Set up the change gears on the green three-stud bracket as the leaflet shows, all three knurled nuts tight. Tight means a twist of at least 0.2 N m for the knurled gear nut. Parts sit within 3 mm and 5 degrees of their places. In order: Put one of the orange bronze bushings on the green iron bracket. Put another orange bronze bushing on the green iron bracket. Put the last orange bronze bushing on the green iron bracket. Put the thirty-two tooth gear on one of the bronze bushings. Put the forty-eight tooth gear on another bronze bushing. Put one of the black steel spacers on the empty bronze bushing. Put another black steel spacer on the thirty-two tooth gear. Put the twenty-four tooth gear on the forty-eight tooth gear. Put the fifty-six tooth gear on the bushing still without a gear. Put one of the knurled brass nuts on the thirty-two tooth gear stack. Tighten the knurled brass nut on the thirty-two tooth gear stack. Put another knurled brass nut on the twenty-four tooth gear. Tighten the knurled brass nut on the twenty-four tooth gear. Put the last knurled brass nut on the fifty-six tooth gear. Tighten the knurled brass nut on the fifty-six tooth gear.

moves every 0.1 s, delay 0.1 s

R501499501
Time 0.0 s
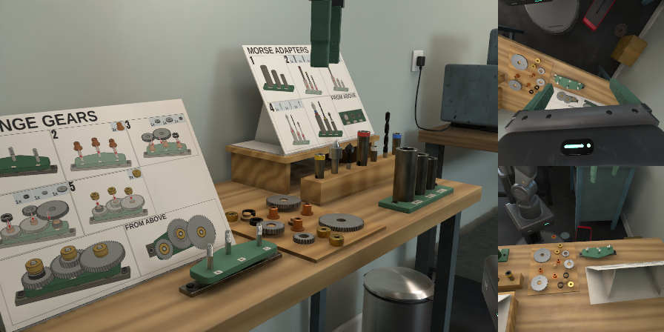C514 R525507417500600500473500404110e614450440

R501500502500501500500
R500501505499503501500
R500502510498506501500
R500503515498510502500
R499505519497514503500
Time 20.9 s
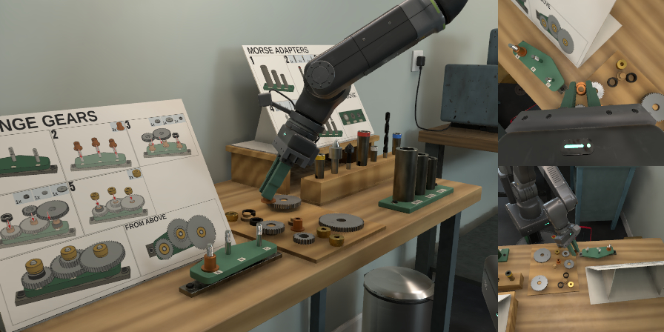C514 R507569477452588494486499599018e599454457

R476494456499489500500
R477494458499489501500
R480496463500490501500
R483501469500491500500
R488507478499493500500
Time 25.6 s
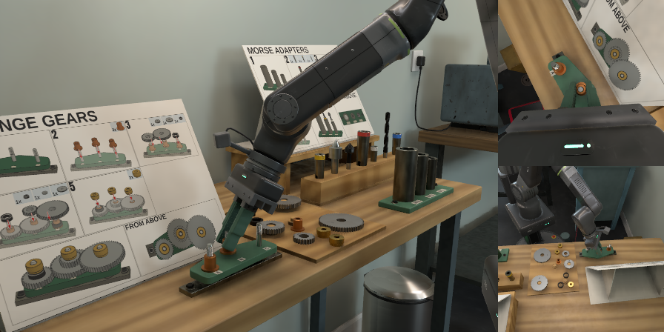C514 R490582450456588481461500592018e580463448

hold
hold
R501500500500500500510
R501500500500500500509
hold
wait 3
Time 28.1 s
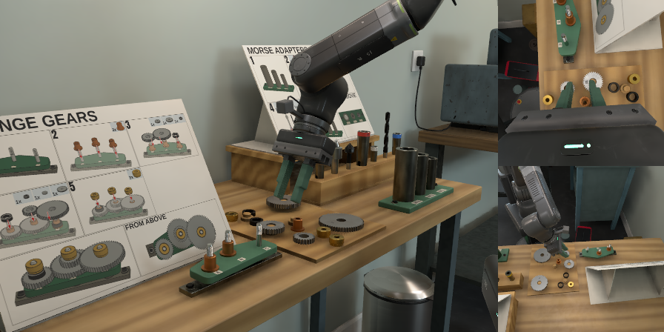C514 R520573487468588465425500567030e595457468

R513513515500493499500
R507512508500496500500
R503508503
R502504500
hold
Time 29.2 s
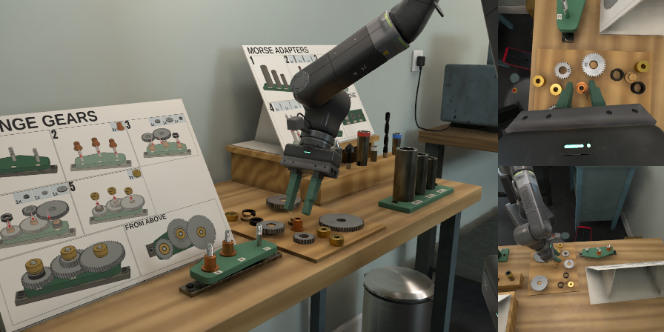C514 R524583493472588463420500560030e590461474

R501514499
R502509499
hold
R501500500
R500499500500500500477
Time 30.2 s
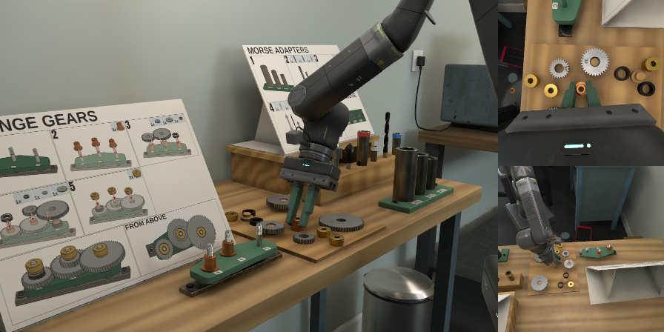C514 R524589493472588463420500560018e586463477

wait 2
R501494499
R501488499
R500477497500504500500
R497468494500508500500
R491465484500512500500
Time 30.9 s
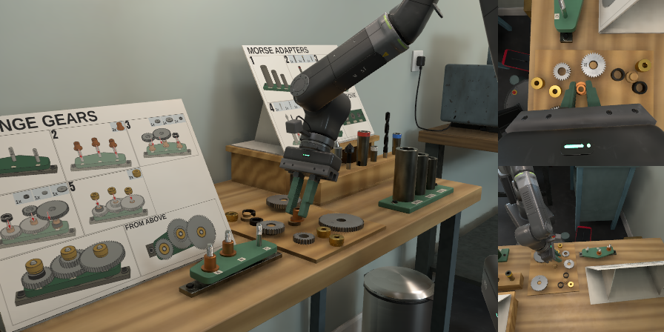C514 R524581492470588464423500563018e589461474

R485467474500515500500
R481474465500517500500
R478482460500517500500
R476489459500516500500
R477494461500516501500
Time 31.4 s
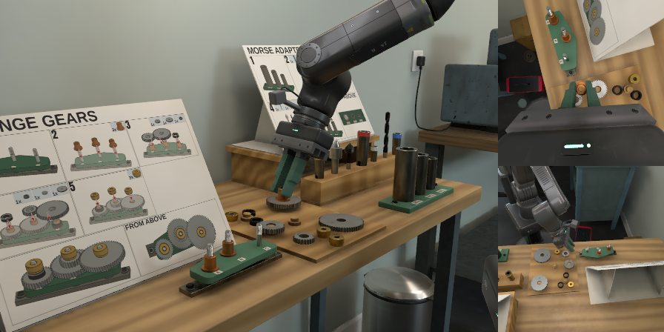C514 R514568475462589474444500583018e600454461

R480497465500515501500
R484501470499512501500
R489507479499509500500
R493512488500507500500
R497511495
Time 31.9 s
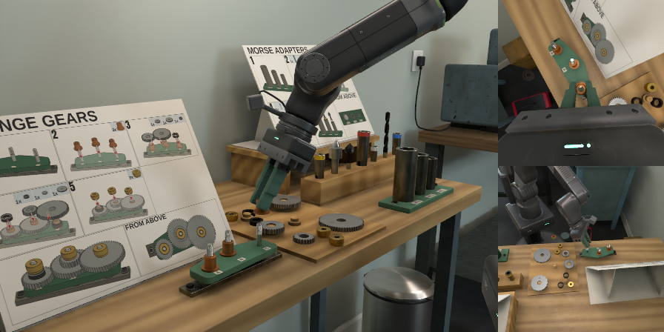C514 R504569459457589484465500594018e598455452

R500507498
R502503500
hold
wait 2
R501500501
R501501501
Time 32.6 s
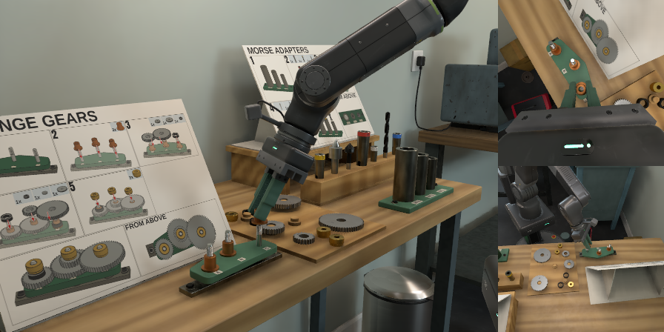C514 R504572459456589485466500594018e595456451

R501503501
R500504501
R500504500
R501504500
R501504500
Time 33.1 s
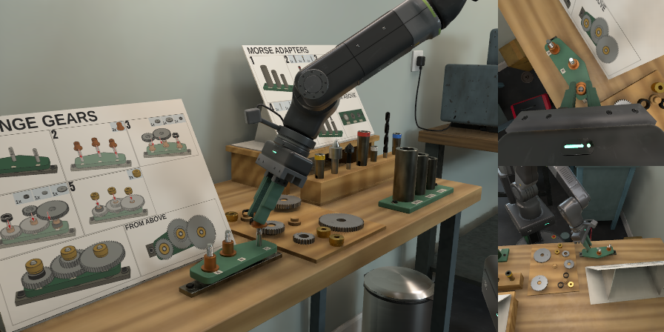C514 R503574459456589484466500594018e593456452

R501505500
R501505500
R501504500
R501504500
R501504500
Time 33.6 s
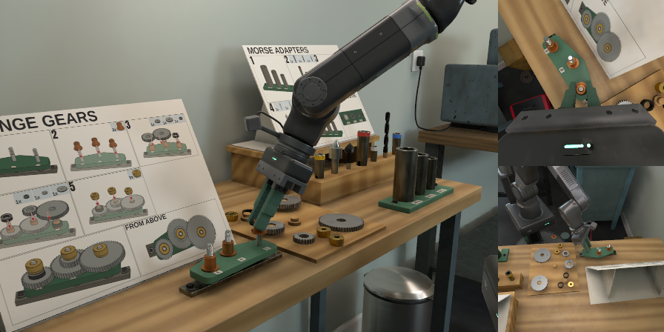C514 R504577459456589485466500594018e591457452

R501505500
R501506500500501500500
R501504500
R501504500
R501504500
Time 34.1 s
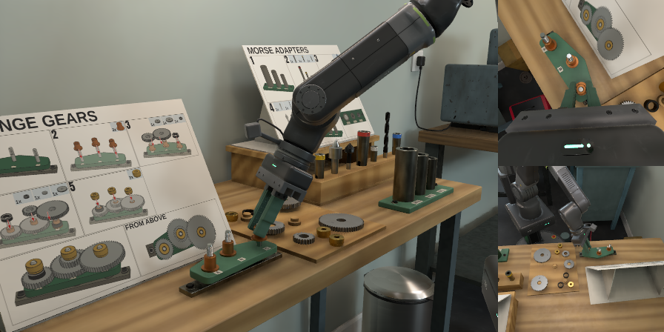C514 R504580459456589485467500594018e589458452

R501504500
R501504500
R501505500
hold
R501501501
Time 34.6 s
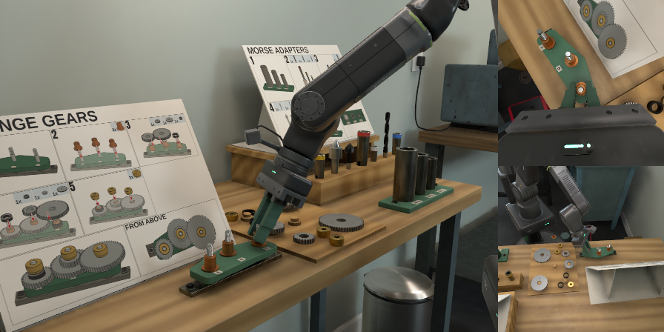C514 R504583459456589485467500594018e587459452

hold
hold
R501500500500500500510
R501500500500500500509
hold
hold
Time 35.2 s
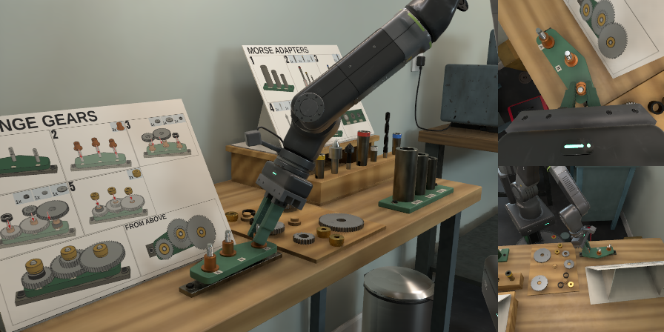C514 R504583459456588485467500594019e587459452

hold
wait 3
R501493500
R501486500
R501477501
R502471503500501500533
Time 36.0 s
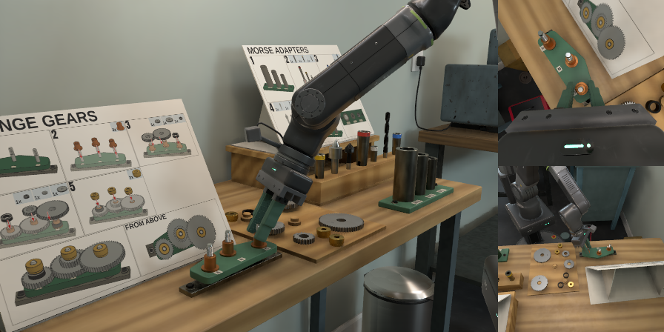C514 R504580459456588485467500594027e589458452

R504475513500503500500
R506484526500505501500
R508495539499508501500
R511502547499509501500
R511509546500509501500
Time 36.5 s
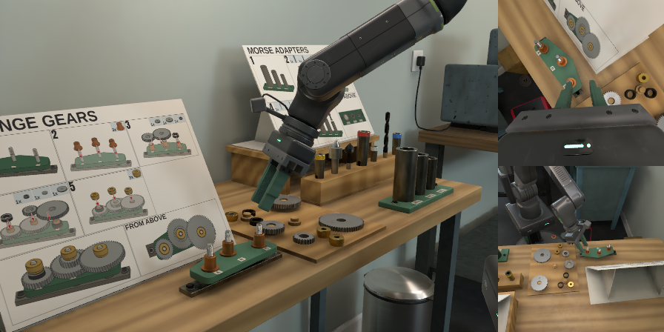C514 R506570470454588488475500597043e597455455

R509513539501508501500
R507517527501507501500
R505518516500505501500
R503514507
R501508502500501500500
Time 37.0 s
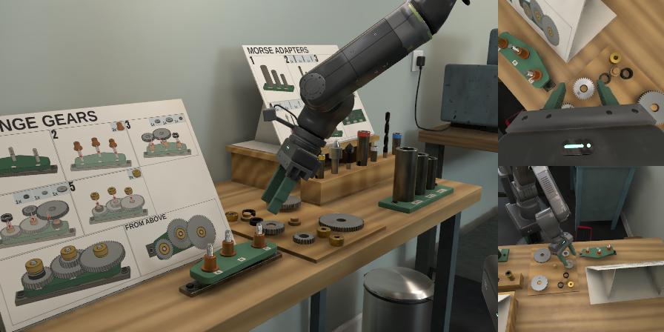C514 R510578488451587494488500599060e593457462

R501504500
hold
hold
hold
R500504500
R500509500
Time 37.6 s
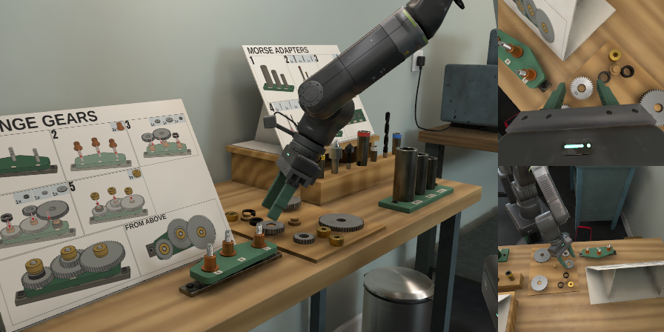C514 R510581489451587494489500599060e591458463

R500512500500501501500
R501513500
R501511500
R501506500501500500500
R501502499
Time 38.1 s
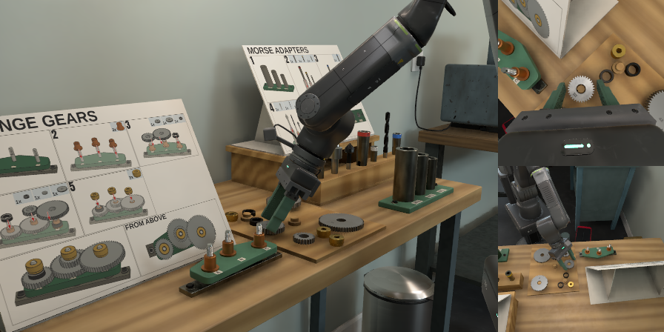C514 R510587489451587495490500599060e587460464

hold
hold
R501500500500500500476
hold
R501499500
hold
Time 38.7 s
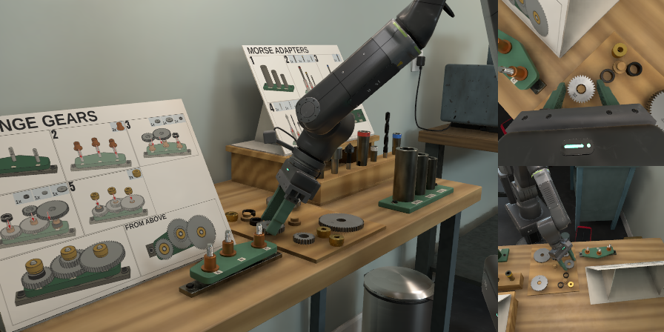C514 R510588489451587495490499599060e586461464

hold
hold
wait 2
R501493500
R500486499
R498476493500498500500
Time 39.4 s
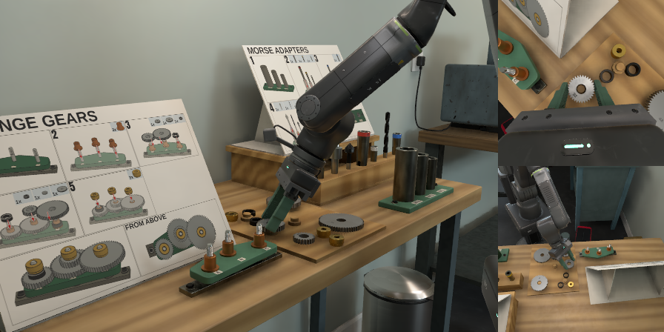C514 R510586489451587495490499599049e587460464

R494470484500495500500
R487472471500493500500
R480478459500491500500
R477485452499490500500
R477489450499490501500
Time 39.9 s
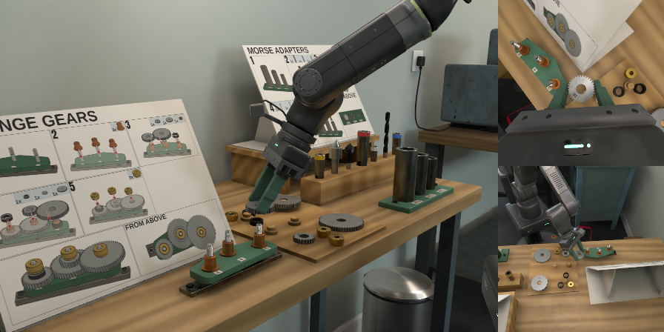C514 R503573474452587490478499597049e593456457

R477491450500490501500
R478492450500491500500
R478493451499491500500
R479495454499491500500
R482500461499492500500
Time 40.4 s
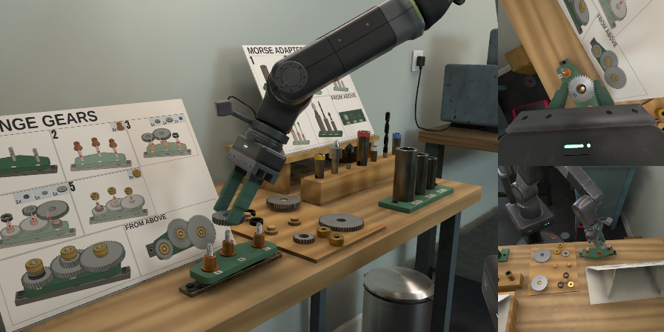C514 R489569447455587481461500592049e588459448

R487506469499494501500
R493513482500496501500
R497518493
R500515499499499500500
R501509501
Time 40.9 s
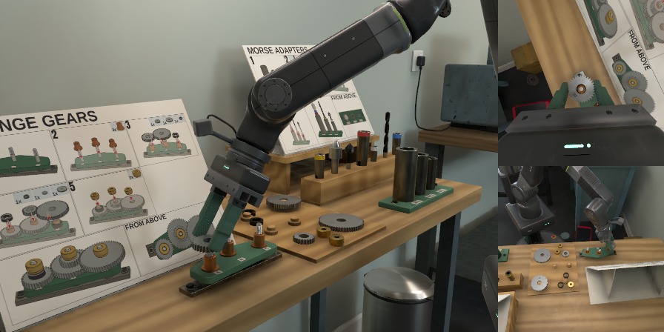C514 R484576435457587477453500588049e580463443

R502503501
hold
R501499500
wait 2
R501500500
R501502500
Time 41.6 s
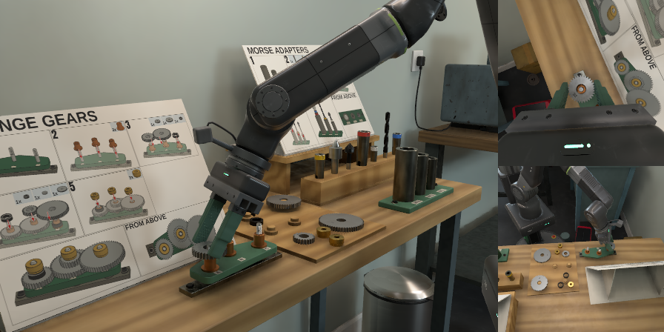C514 R484578435457587476453501588049e579464443

R501503501
R501503501
R502503500
R501504500
R501504500
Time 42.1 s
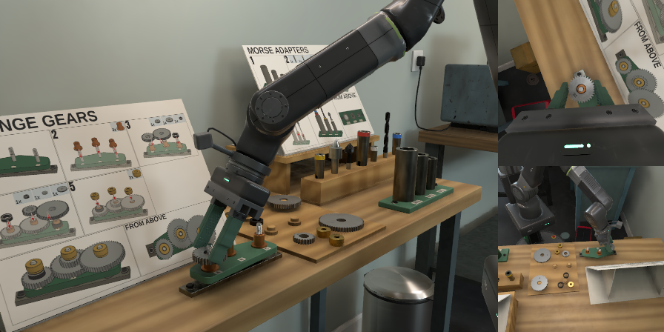C514 R484580435457587476453501588049e578465443

R501504501
R501504501
R501504501
R502504500
R502503500
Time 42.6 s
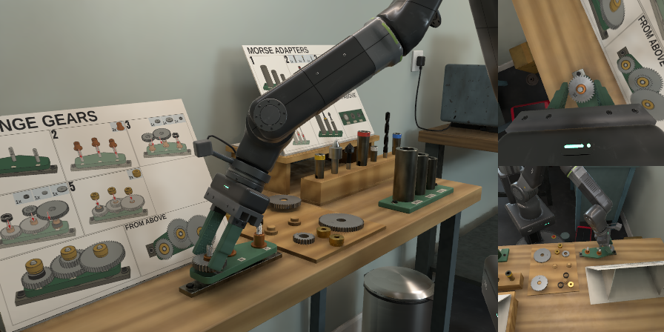C514 R484583435457587476453501588049e576466443

R501501500
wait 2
R501500501500500500510
R501500501500500500509
R501500500
hold
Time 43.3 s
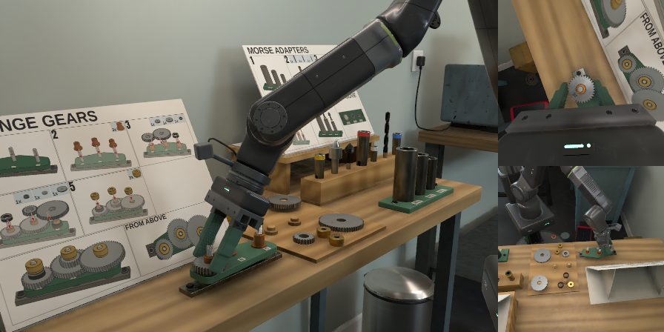C514 R484584435457587476453500588059e575467443

hold
hold
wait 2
R501493501
R501486501
R501477500
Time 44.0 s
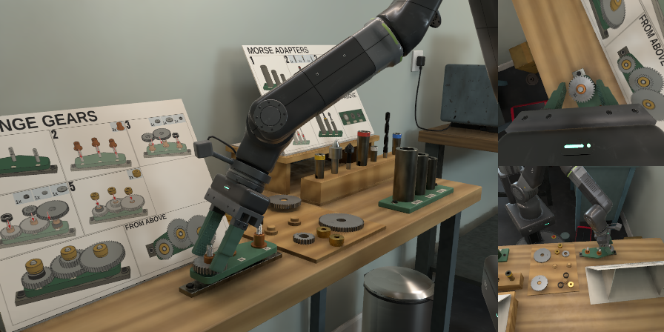C514 R484582435457587476453501588058e576466443

R502472502500501500527
R505474511500503500500
R508481522500506500500
R513490535500509500500
R517497546500511500500
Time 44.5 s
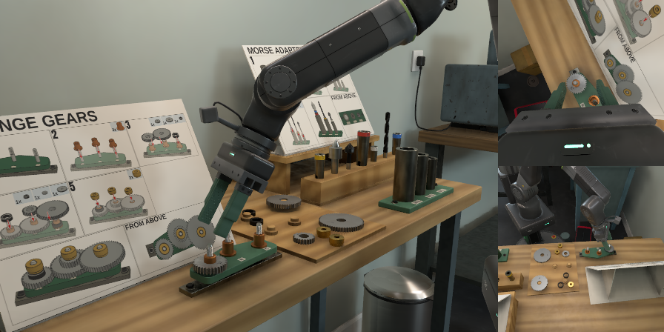C514 R486570442455587479459500591066e584461445

R519501551500512500500
R519502551501512501500
R519502551501512500500
R519502551500512500500
R520503551500512500500
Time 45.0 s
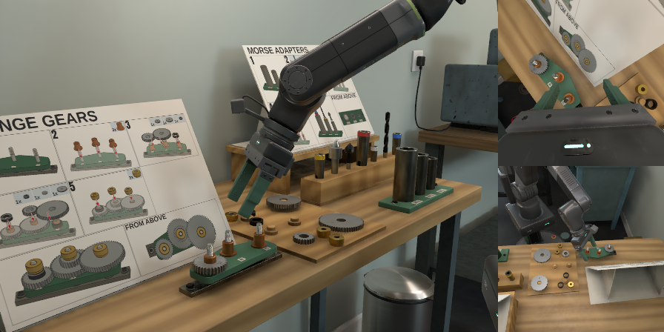C514 R497571470451587490480500598085e591458454

R519503551501512500500
R519503552501512500500
R519503551501512500500
R519502551500512500500
R519502551500513500500
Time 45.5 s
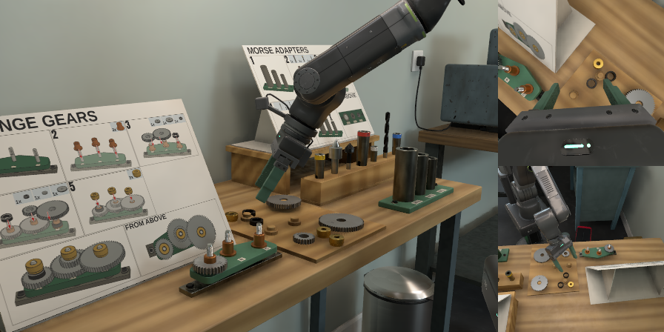C514 R507573498450587501503500600085e594457463

R519503551501513500500
R519503548501512500500
R517504543501510500500
R514506537501509500500
R510509527500507500500
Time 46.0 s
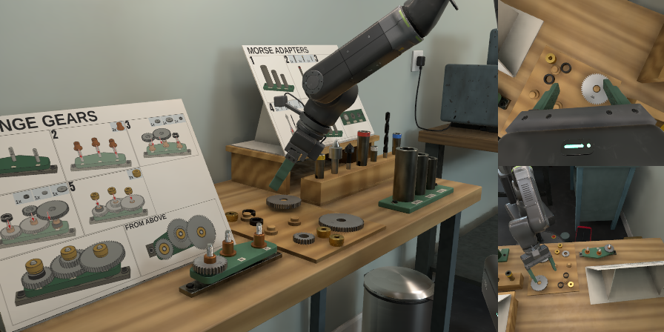C514 R517575524452587512525500597085e595458472

R507511518500505500500
R505511509501503500500
R502508503
R501503500
hold
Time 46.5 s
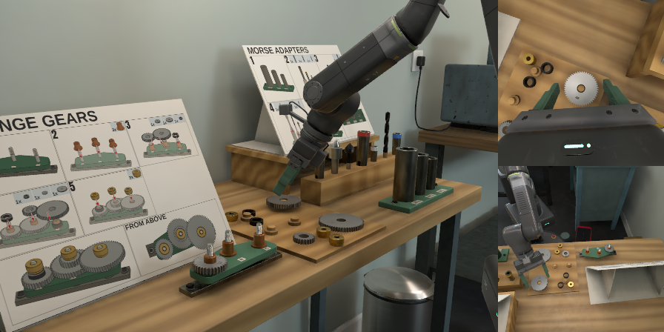C514 R520580531452587516531500595085e592461477

hold
hold
R500504499
R500509498500501499500
R500513498
R500514499500500500500
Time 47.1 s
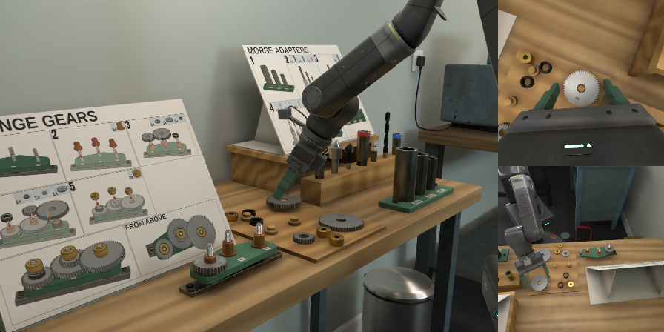C514 R519583531453587516532500595085e590462478

R501511499
R501506499
R501502499
hold
hold
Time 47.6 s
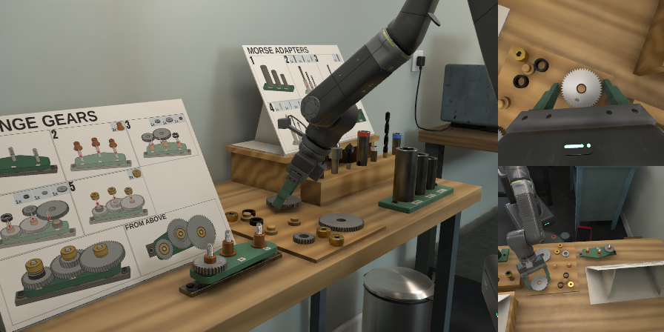C514 R519588531453587516532500595085e587464480

R501499500500500500476
hold
hold
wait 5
R501493499
R500486498
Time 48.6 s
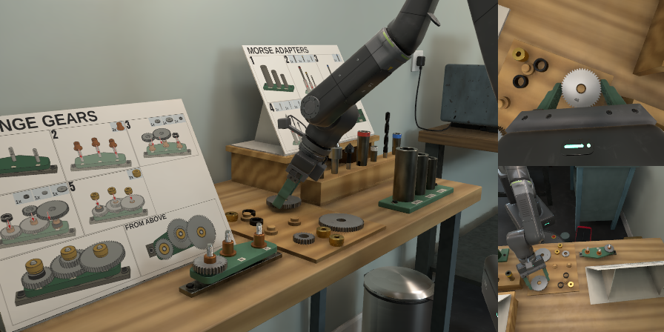C514 R519588531453587516532500595075e587464480

R498478491500497500500
R495473481500494500500
R489477467500491501500
R485484454500489501500
R482489448500488500500
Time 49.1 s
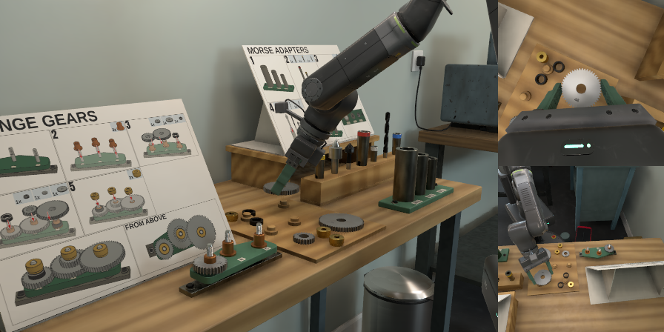C514 R517578523452587512524500597075e593459473

R482491446500488500500
R483492446499488500500
R483492446499487500500
R482491447500487501500
R482491447500488501500
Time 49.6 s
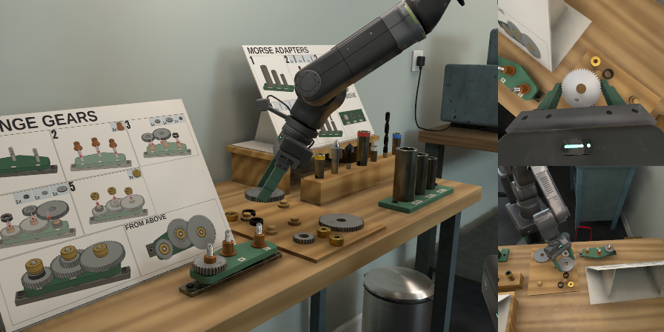C514 R506573494451587500501500600075e594457462

R483492446499488500500
R483492446499487500500
R483492449500488501500
R484494452500489501500
R487499458499490500500
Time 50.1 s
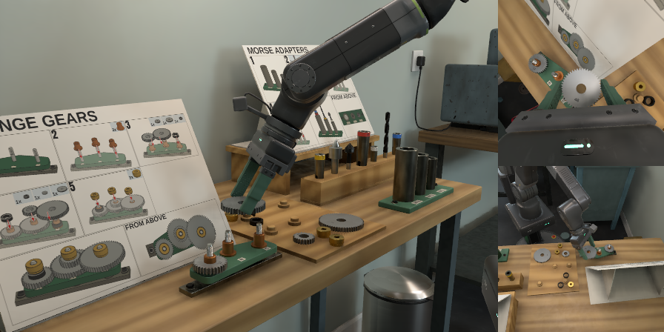C514 R496569465452587489477499597075e592457453

R490506467499491500500
R494513480
R498518492500497501500
R500515498
R501509501
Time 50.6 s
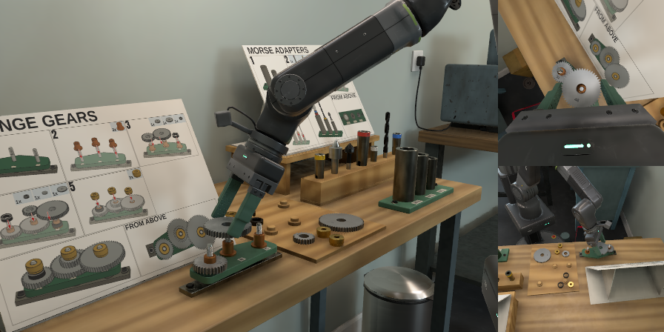C514 R490575450454587483465500594075e585460448

hold
hold
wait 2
R501499500
R502500500
R502502501
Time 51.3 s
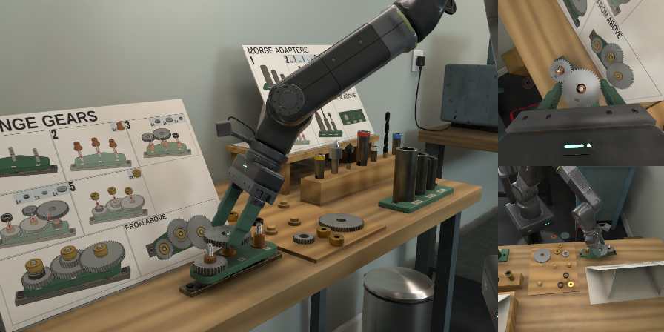C514 R490578450454587483464500593075e583461448

R502503501
R501503501
R501503500
R501504500
R501504500
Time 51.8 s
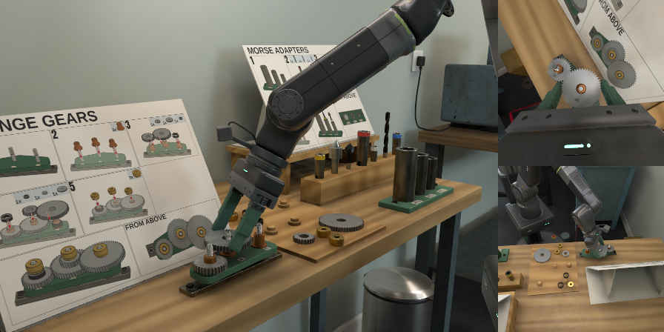C514 R491580450454587483464500593075e582462448

R501503501
R502503501
R502504500
R501504500
R501503500
